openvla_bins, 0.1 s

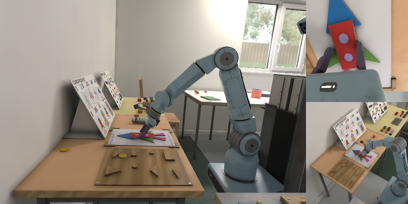R -53 142 979, -56 82 12, -8 -19 98, 63. Base. Camera 349, 6 -98 -19

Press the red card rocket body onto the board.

128 126 128 128 128 128 247 128 128 128
